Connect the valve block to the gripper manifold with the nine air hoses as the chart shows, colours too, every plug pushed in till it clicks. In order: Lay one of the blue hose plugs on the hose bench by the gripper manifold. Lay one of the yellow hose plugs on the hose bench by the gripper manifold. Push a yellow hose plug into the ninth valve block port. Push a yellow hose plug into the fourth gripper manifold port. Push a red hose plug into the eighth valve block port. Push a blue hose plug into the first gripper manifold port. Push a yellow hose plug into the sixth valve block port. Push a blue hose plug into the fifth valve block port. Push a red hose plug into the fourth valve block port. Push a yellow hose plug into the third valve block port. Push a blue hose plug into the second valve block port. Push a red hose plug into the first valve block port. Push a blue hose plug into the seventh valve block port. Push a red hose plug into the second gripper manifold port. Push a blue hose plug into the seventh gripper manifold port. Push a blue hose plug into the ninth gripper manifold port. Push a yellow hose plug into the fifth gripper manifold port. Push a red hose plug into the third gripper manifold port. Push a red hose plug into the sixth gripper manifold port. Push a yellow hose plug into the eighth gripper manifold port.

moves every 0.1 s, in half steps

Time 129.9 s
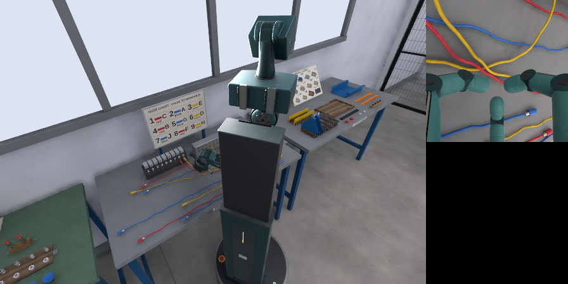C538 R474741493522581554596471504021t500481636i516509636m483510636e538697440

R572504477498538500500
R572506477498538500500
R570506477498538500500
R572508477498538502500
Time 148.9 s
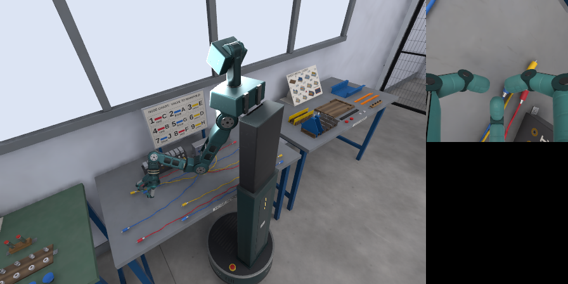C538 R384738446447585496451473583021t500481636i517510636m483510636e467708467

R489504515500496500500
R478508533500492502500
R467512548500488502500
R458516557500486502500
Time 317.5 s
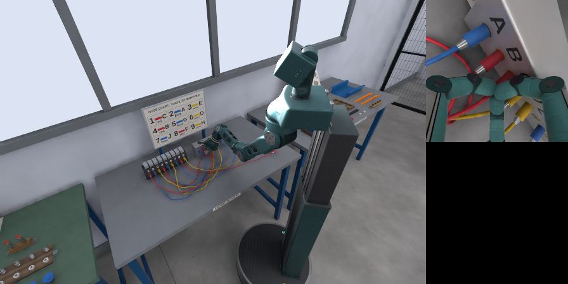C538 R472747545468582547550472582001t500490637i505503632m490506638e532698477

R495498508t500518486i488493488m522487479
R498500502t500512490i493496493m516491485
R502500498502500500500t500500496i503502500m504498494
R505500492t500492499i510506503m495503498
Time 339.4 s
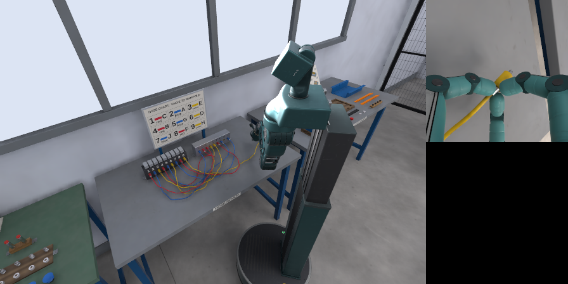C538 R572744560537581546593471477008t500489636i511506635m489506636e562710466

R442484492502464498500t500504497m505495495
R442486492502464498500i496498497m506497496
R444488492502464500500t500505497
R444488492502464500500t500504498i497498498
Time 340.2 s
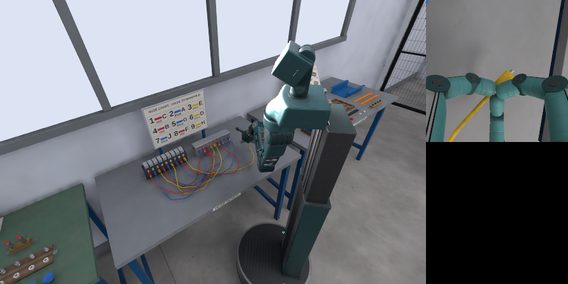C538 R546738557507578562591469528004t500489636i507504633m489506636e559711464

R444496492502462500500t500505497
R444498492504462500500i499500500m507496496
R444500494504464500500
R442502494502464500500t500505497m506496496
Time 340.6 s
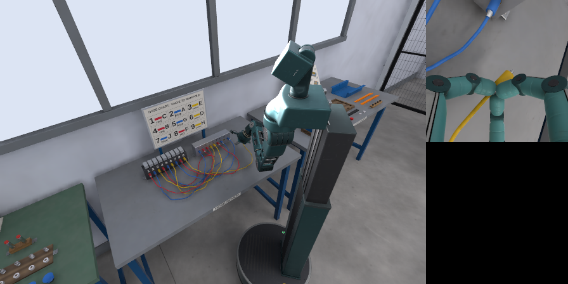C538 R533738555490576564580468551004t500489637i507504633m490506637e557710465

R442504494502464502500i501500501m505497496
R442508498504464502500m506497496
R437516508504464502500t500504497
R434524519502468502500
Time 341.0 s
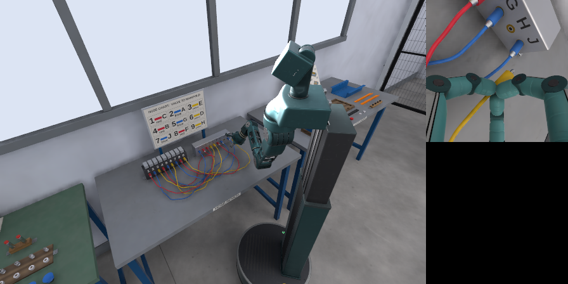C538 R519740555472574561563467570004t500489637i507504633m490506637e555708470

R444528528500478500500t500505497
R458528531500486500500i499500500
R474522526m507496495
R487514517t500506497i498499500
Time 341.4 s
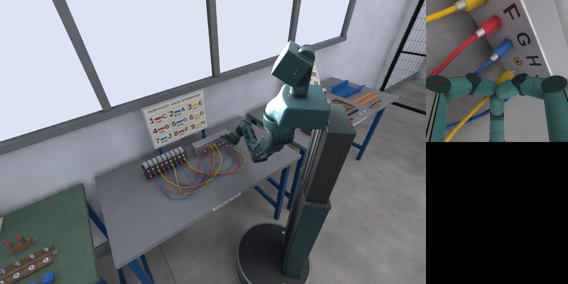C538 R509746561465574557554467577003t500490637i507504633m490506637e551703477

R493506508i499500500
Rt500505497i500500501m506497496
R500498500502500500500
hold
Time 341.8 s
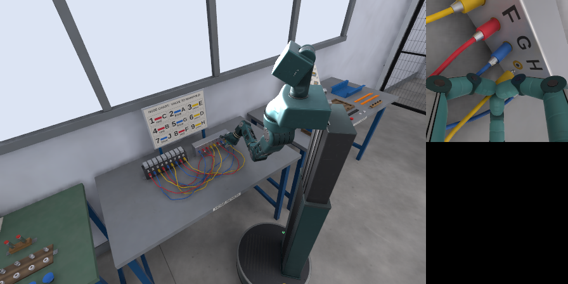C538 R508747562464574557554467577003t500490637i506504633m489506637e551703478

hold
R500502504498498500500
R498502506496498498500
R495500508496498498500
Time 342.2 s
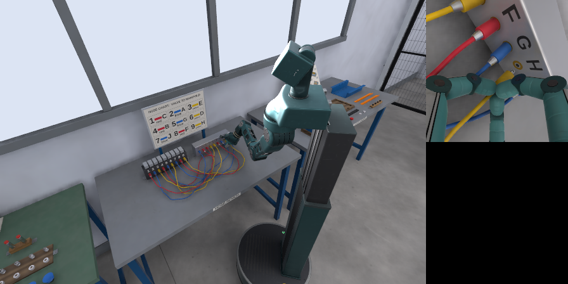C538 R508747563464575556554467578003t500490637i506504634m489506637e550702479

R495500508496498498500
R495500508496498498500
R493500510m507496496
R493500510t500506496i499499499m507496495
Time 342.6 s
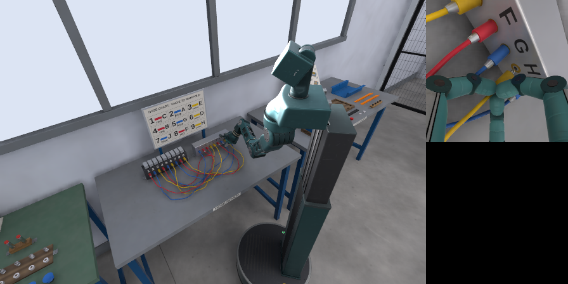C538 R508747564465577554552468579003t500490637i506504634m489506637e550699482

R493500510498500500500m508495495
R493500512i498499499m508495494
R491500513
hold
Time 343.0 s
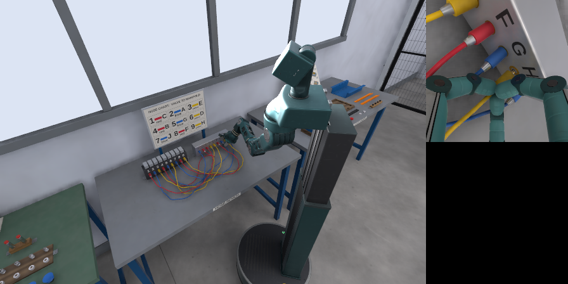C538 R507747565465578552552469580003t500490637i506504633m490506637e549698485

R493500510502498500500
R493500510
R493500510502500500500
hold
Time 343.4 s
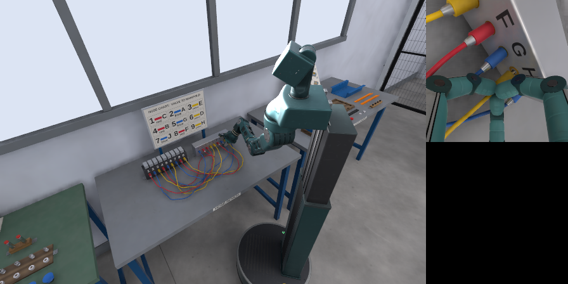C538 R507747565466578552552469580003t500490637i506504633m490506637e549697485

Rt500508495i497498498m510494493
R491498515t500513491i491495493m516491487
R486498521t500517486i486492487m522488480
R484498525i486492487m522487479
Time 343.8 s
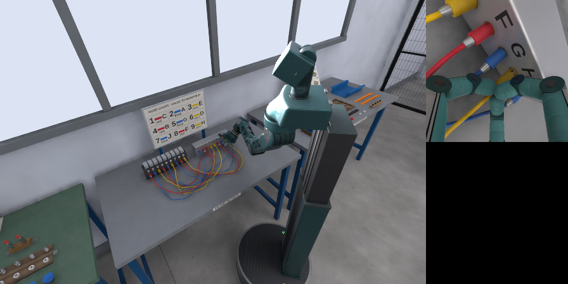C538 R507747566466578552552469580002t500490637i505503632m490506637e548697486

R482498529
R480498533
R478496535
R478496535
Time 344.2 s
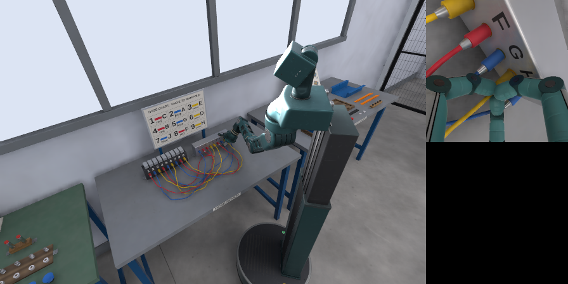C538 R506747567466578552552470580001t500490637i504503632m490506637e548694488

hold
hold
hold
R489498517
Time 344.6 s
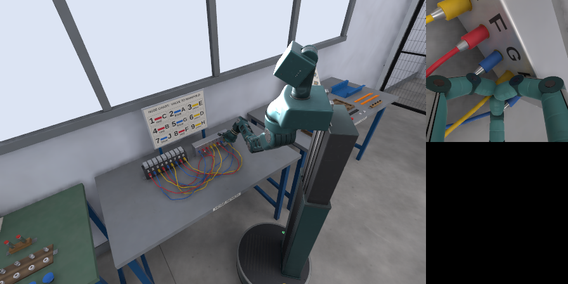C538 R506747567466579552552470580001t500490637i504503632m490506637e547694488

R495498508i487493488m522488480
R498500502t500512490i493496493m516491486
R502500496t500500496i503502500m504498494
R505500492t500492500i511506504m495503499
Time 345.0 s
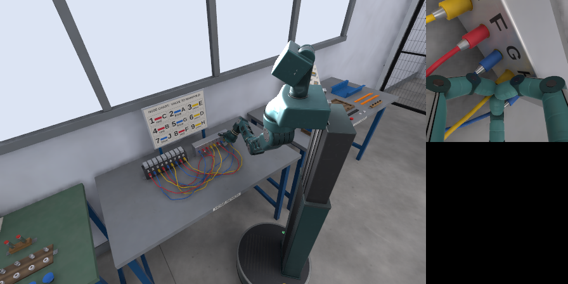C538 R506746567466578553552469579003t500489636i506503632m490506636e548697485

R507496486t500491500i511506504m493504499
R514474475t500491501m492505501
R518450469t500497500i503502501m495503501
R514436479t500495500i505503501m495503501
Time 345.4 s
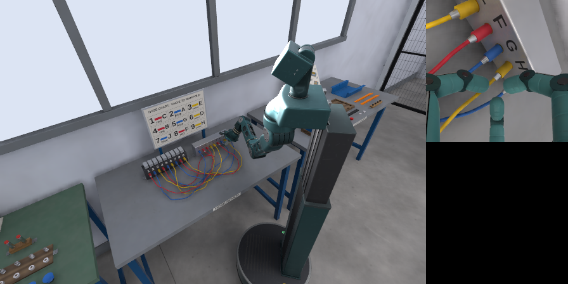C538 R509739562465577553552469580022t500480636i515509636m483510636e550700481

R507434490t500491501i510506501m492505501
R502442498t500486503i514508503m488507503
R500460500t500486507i515509510m486508510
R500480502t500485514i513507513m488507513
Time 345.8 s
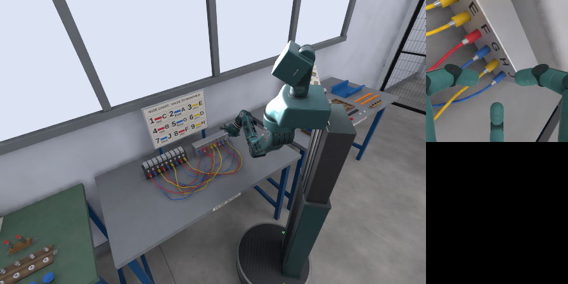C538 R510728561465577553552469580055t500465642i531518643m469518643e550699483

Rt500484512i515509512m485509512
R500498500
hold
hold
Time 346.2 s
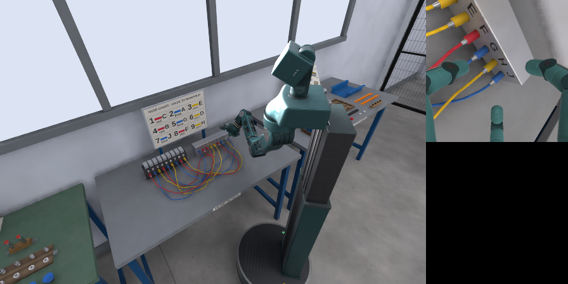C538 R510728561465577553552469580082t500451652i543525652m457525652e550699483

Rt500498500
hold
R502494496502500500500
R505480490506500504500
R509464485511500509500
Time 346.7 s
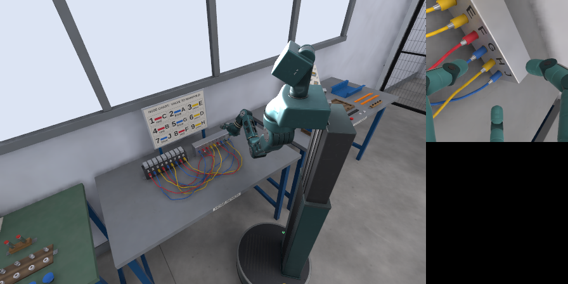C538 R510725560464575555552467579083t500450652i543525652m457525653e551700482

R516446477517500511500
R518436473521500514500
R518434473523500514500
R514442475519500513500
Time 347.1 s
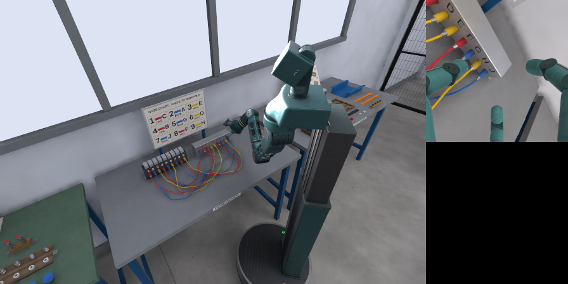C538 R514712555458563565555461574083t500450652i543525652m457525653e554705476

R511456481515500511500
R507472488512500507500
R504488496
R500496500
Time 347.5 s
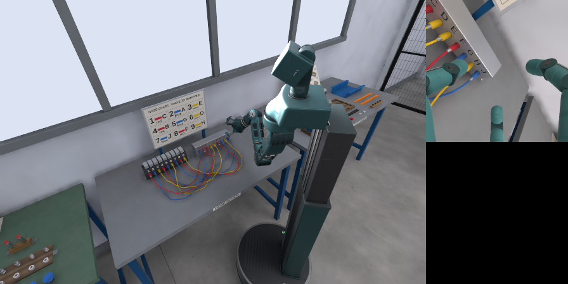C538 R515705553455555570558458570083t500450652i543525652m457525653e556707472

hold
hold
hold
hold
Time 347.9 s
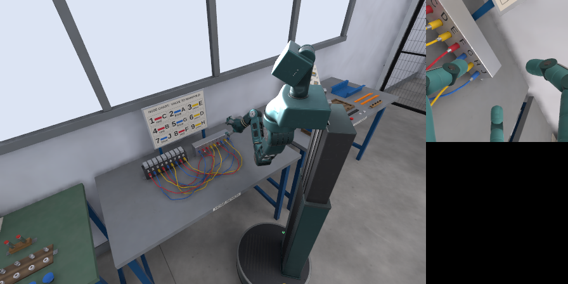C538 R515705553455555570558458570083t500450652i543525652m457525653e556707473

hold
hold
hold
hold
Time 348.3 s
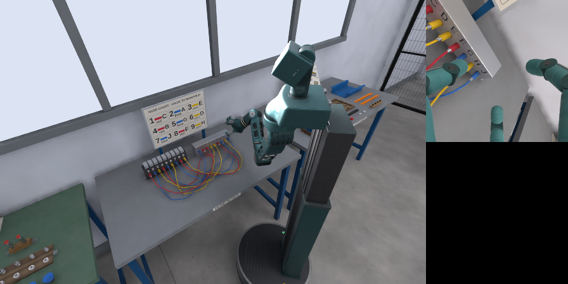C538 R515705553455555570558458570083t500450652i543525652m457525653e556707473

done
